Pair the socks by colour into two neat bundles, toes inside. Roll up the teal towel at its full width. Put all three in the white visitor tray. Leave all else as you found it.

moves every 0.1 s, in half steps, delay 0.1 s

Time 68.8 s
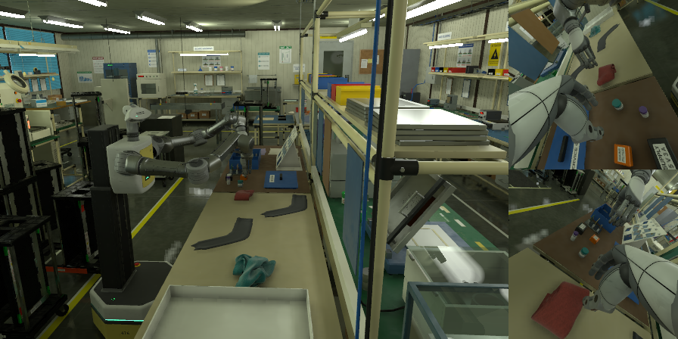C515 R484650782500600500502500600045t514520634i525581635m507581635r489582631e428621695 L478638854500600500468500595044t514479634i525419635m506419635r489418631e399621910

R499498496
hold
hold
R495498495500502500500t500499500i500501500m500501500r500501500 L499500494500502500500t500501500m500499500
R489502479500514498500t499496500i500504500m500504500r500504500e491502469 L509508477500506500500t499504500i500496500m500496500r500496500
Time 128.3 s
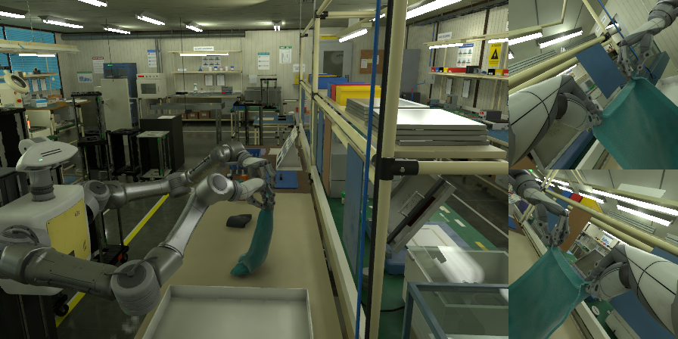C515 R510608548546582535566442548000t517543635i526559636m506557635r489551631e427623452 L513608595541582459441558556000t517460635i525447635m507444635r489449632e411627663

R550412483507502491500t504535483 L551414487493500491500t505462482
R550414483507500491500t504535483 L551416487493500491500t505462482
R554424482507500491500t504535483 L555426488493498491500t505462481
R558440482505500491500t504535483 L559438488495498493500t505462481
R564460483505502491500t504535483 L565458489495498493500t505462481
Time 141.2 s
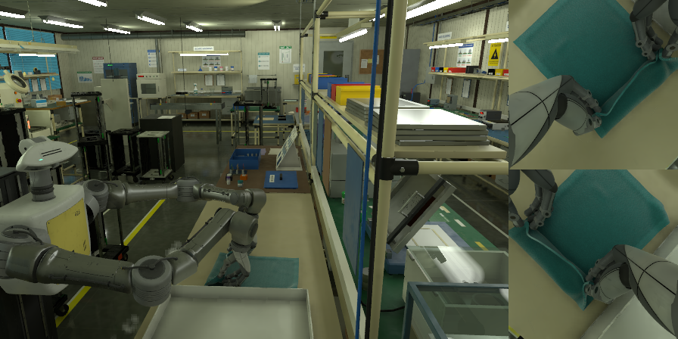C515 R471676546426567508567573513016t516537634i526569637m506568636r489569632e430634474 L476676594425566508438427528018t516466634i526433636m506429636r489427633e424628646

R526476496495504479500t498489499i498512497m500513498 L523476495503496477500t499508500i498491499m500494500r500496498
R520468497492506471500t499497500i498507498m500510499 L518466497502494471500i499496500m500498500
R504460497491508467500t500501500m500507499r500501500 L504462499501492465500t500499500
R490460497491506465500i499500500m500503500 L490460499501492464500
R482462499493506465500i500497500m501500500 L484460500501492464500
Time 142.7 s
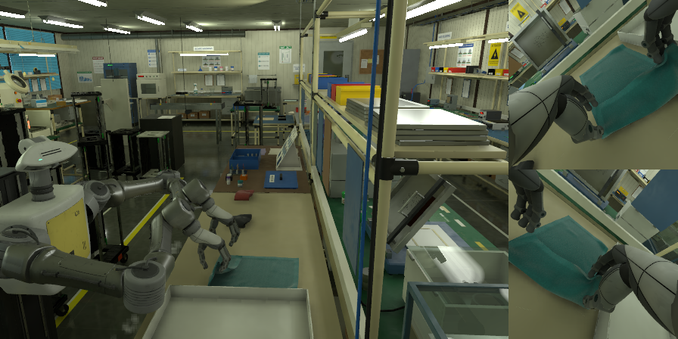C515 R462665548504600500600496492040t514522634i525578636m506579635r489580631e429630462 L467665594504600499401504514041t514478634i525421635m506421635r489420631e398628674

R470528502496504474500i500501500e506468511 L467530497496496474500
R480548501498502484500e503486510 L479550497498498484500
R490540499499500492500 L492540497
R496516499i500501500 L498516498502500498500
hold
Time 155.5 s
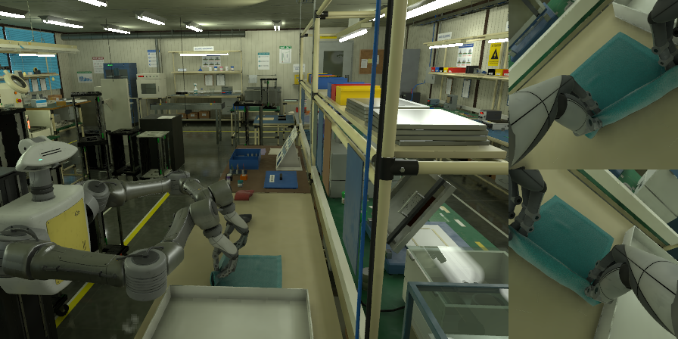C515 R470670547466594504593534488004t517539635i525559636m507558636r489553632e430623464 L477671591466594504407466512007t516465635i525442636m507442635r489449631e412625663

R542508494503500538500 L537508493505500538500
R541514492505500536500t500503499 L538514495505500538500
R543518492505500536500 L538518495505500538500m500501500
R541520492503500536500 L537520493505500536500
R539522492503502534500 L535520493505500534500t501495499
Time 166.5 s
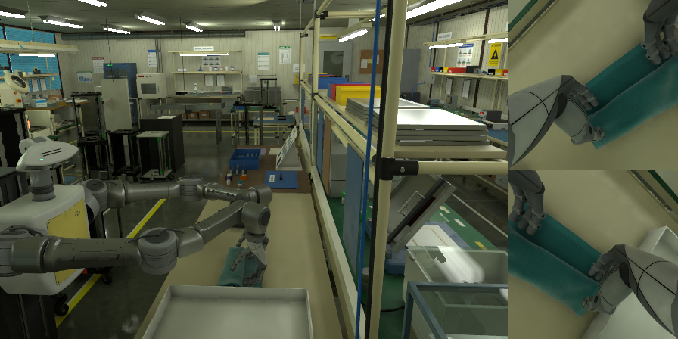C515 R487672546434575504575566495051t513516634i525583636m506583635r489583632e431620489 L490672591434575505425434505051t513484634i525416636m507416636r489417632e429623638

R490464497499500462500i500502500m500502500e503486437 L490462499499500462500
R478478499499500462500e501494437 L478478501499498462500
R467490499499500464500 L468490501497498462500r500499500
R460500500499500464500 L462500501497500462500
R460500502499500462500 L460500502497500462500
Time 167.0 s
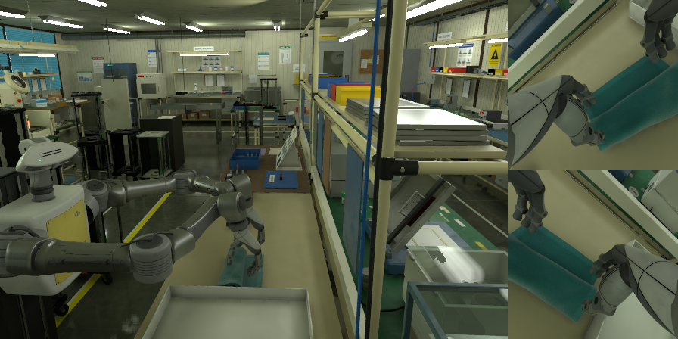C515 R485665546466594502594534494058t513513634i524588635m506588635r489589631e431617468 L488665591466594502406466506058t513486634i524413635m507412635r489412631e417622657

R458500502499500462500 L460502502497500462500
R460502500499500464500 L460502500497500464500
R460502500499500464500 L460502500499500464500
R460504502499500464500 L462502501499500462500
R460504502497500462500 L462504501499500462500
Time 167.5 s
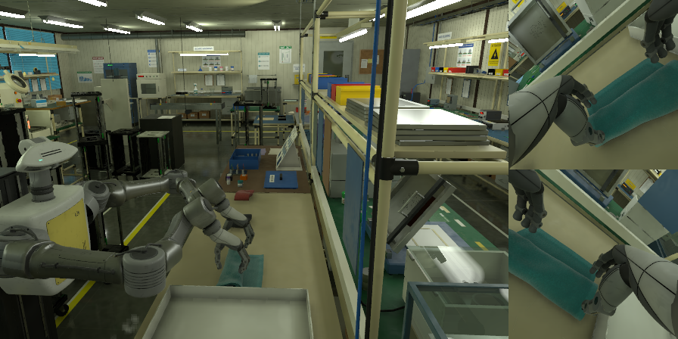C515 R477665547497600500600503493058t513513634i524588635m506588635r489589631e430620461 L480666591497600501400497506058t513486634i524413635m507412635r489412631e407626667

R462508501497500464500 L462508501497500464500
R470524500498500470500 L468526501498500470500
R478542499499500478500e499530504 L476542499499500478500
R488534498498500488500e498520502 L488534500500500488500
L496516499499500496500
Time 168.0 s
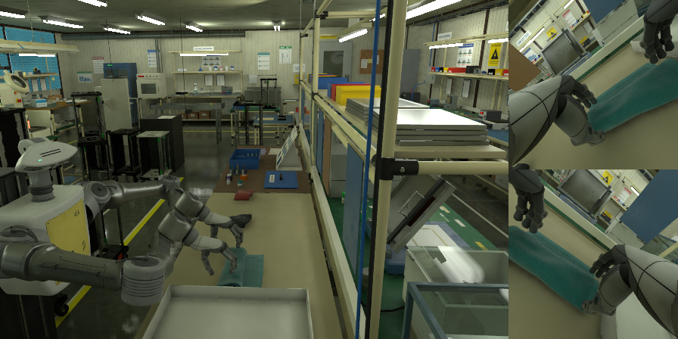C515 R470670548526596499596474494058t513513634i524588635m506588635r489589631e429626461 L473670592526596498404526506058t513486634i524413635m507412635r489412631e396636674

hold
hold
hold
hold
L498496500
hold
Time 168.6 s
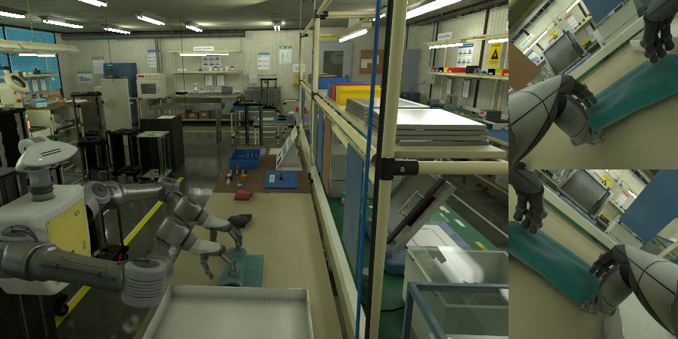C515 R469672548528596498596472494058t513513634i524588635m506588635r489589631e429627461 L472672592528596498404528506058t513486634i524413635m507412635r489412631e395637675

R498496500 L498496498
hold
hold
hold
R502518498t501504500i500497500m500496500r500497500 L510516499t501496500i500503500m500503500r500504500
R504536499500502500500t501508500i500493500m500493500r500493500 L520534499500502500500t501493500i500507500m500507500r500507500
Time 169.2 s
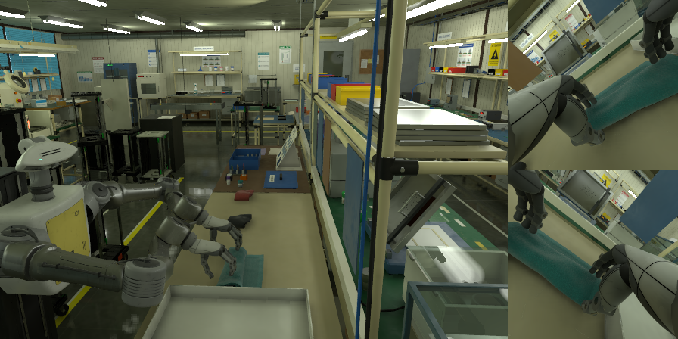C515 R469672548528596498596472494058t513513634i524588635m506588635r489589631e429626461 L472672592528596498404528506058t513486634i524413635m507412635r489412631e395637675

R506542501t502511501i500490500m500490500r500490500 L522542501t502490500i500510500m500510500r500510500
R504534501500502498500t502511501i500489500m500489500r500489500 L518534501500502498500t502489500i500511500m500511500r500511500
R502520500501502496500t502510500i500489500m500489500r500489500 L512520500499502496500t502490500i500511500m500511500r500511500
R502508500501502496500t502510500i500489500m500489500r500489500 L508508499501502496500t501491500i500511500m500511500r500511500
R504504497499500496500t502510500i500488500m500488500r500488500 L504504499501500496500t501491500i500511500m500511500r500511500
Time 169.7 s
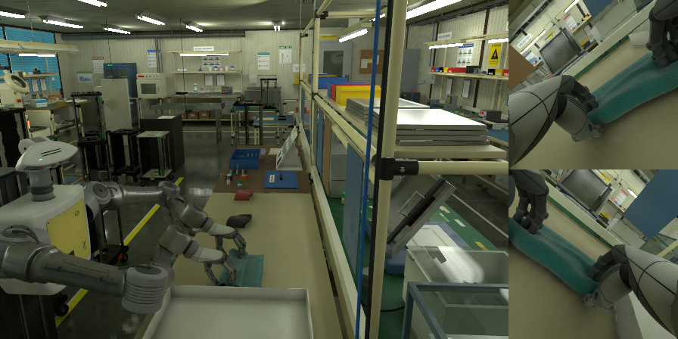C515 R471680548529596498595471492032t515527635i525575636m506575636r489576631e429632463 L478680592529596497405529508033t515474634i525426635m507425635r489425631e395643673

R504504497499500496500t501509500i500493499m500494499r500495500 L504504499499500494500t502490500i500506500m500505500r500506500e500504498
R504504497499500494500t501503500i500493499m500493499r500495500 L504504499499500494500t500499500i500507499m500507499r500505500
R504506497501500494500i500497499m500497499r500496500 L504506499499500494500t500494498i500507498m499504498r500504500
R504504497501500494500t501511496i499491498m500494498r500493500 L504508499499500494500t502481494i498514496m499509497r500506500
R504504497499500494500t502523492i498486496m500492497r500494500e500500502 L504508499501500494500t504468489i497519493m499511496
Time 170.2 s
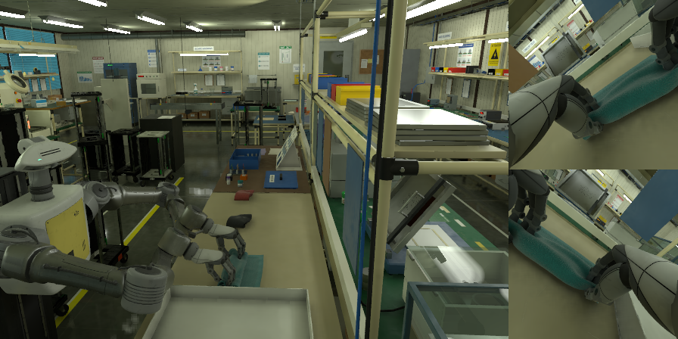C515 R473680548534594497594466492014t516535635i525565636m507566636r489565632e428633463 L479680592534594497406534508022t515471635i525433636m507432636r489436632e394644673

R504506497499500492500t503526490i498485495m499491497e501500504 L504506499501500492500t504466486i497521492m500512495
R504504497499500492500t502521492i498487495 L504506499499500492500t503471487r500503499
R504506497499500492500t501518493i498488495m499493498r500497499 L504506499499500490500t503472488m500511495
R506506497501500492500t501514495i499489496m500494498 L504506497499500490500t503472488
R505506495501500492500t501512496i499491497m500495499 L504506499501500490500t503473488m499512495r500504499
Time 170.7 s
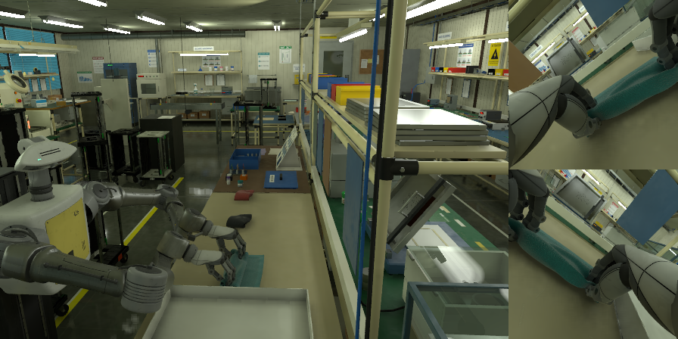C515 R474680548542591496591458493006t517541633i524562635m506563635r489559631e429634464 L481680592541591496409542508011t517462632i525436635m507434635r488438633e392648673

R505504495499500492500t501510497i499492498m500496499 L504506499501500492500t503474490m499512496r500505499
R504504497499500494500t500508498i499493498 L504506499501500494500t502476491i498519493m499511496
R502504498499502496500t500506498i499494498m500497499r500498500 L502504500499500496500t502477491i498518493
R493502497t500504499i499495498 L494504499500500500500t502478492i497517494r501508497
R484500498500500502500t500503500i500496499 L482502501501500504500t502479493i497516494
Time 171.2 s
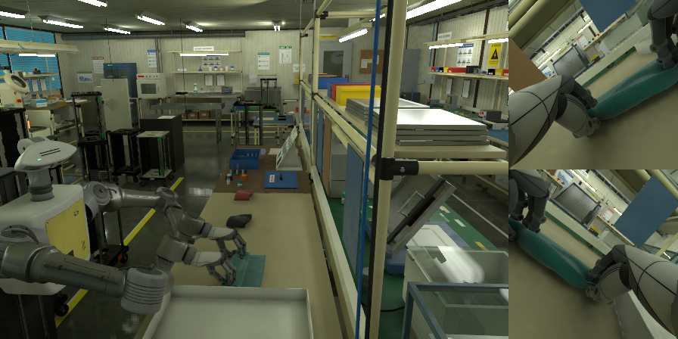C515 R475680548547588496588453493007t517540634i525562636m506563635r489558631e428634464 L482680592547588496412547508011t517462633i526437636m506434636r488438633e391650673

R462498499501500508500t500502500i500497499m500498499e500500500 L460498504501500508500t502481493i497515494m500510496
R442494502502500512500e500500502 L440496505502498512500t501482494i498516495
R430492504502500514500t500501499r500498500e501502504 L428492504502498514500t501483495i498515495r500505498
R428490504500500514500 L430490504502500514500t501483495i498514495m500508497
R438488503501500518500t500501500m500498500 L440488505503500518500t501483495
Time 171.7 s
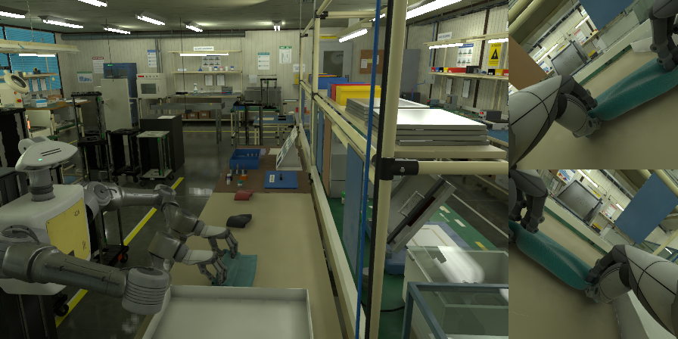C515 R465679549541591497591459492008t517538634i525562636m506563635r489557632e429635464 L471679593541591497409541507012t516464634i525437636m507435636r489441632e388647676

R456484500501500522500 L456484504503500522500t501485495i498511496
R482478499502500528500t500503500m500498500 L480476499502500528500t501486496i499510497m499506498e522444501
R504472497501500534500 L502470498503500534500t501487496i499509497r500503499e537436493
R520468495501500538500 L518468497503500538500t501488496i499508497e546434485
R528470496504500540500r500499500 L524468497504500540500t501488497i499507498
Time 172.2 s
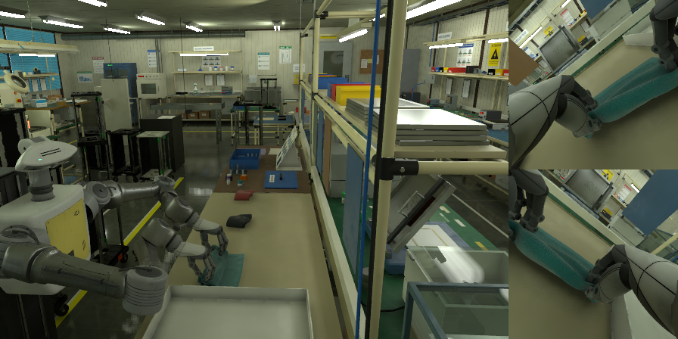C515 R456675550517599498598483492008t516538635i525561635m506562636r489556632e429632463 L462675594517599499402517508012t516466634i525439636m506437635r489442632e393632677

R532472495504500540500 L530474496504500540500t501489497i499506498m500504499
R536478495503500538500t500502499i500498500 L532478495504500540500t501489497
R540484496503500538500 L536484495504500540500t501489497
R544490496503500538500 L540488494504500540500t501490498i499505499
R546492495503500538500 L542492494502500540500t501491498i499504499
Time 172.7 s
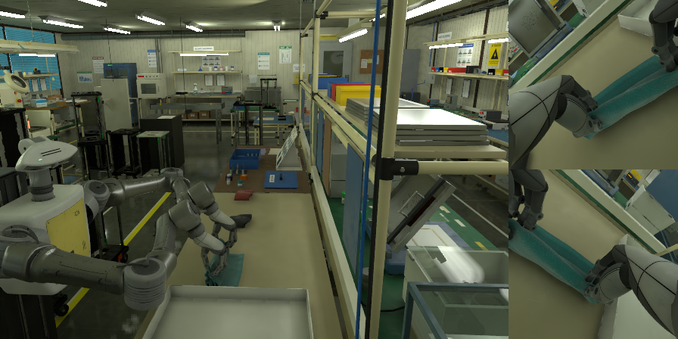C515 R463670549484599501598516492007t516538635i525561636m506562636r489555632e429628463 L469670593485599502401485508012t516467634i525440635m506438635r489443631e403624670

R548496493503500538500 L542496496502500540500t501491498
R548502493503500538500 L542504496503500538500t501492498i500504499
R548510495503502538500 L544510494503500538500t501493498i500503499
R548518495503502538500 L544518494503500538500i500502499m500502499
R548522493503500536500 L542522494503502538500t501494499
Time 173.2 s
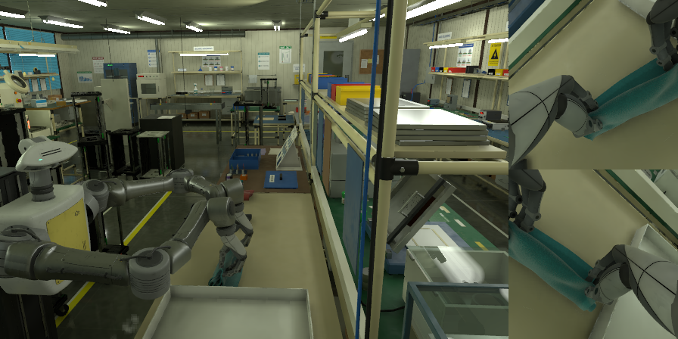C515 R474670548450586504586550493006t517538634i525560635m506561635r489555632e431625471 L479670592450587504414450507012t516467635i525441636m506438635r489444631e418622655

R544524494503500532500 L538524495505502534500t501494499
R540524494502500528500 L534522495504500530500
R527518494501500522500 L526518496503500522500
R511508494 L512508498502500512500m500502500
Lt501494499
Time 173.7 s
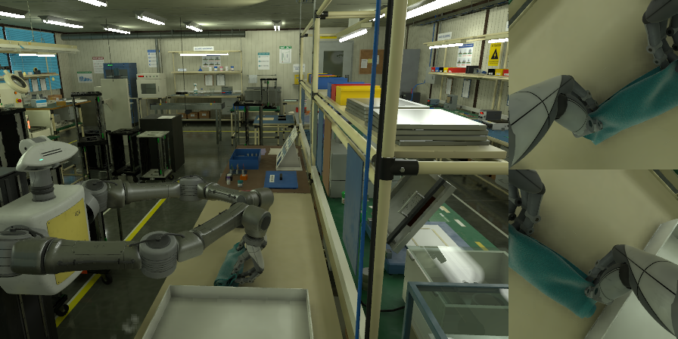C515 R484675547426567506567574495006t516538634i525560635m506561635r489555632e430623494 L488675591427568506432427506012t515468635i525440635m506438635r489444631e430624635

R495496497500502498500
Lt501495499i500501500
R498500498500500500500
Li500502500
hold
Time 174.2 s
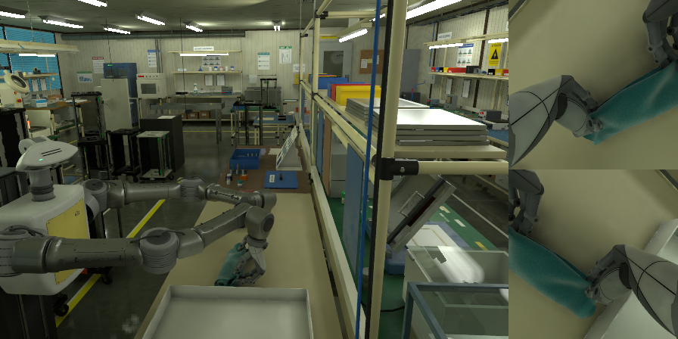C515 R485676547426567506566575495006t516538634i525560635m506561635r489555632e430623496 L488676591426567506433426506013t515468635i525440636m506438636r489444631e431624634

hold
hold
R493498497
R492498497
R491498495
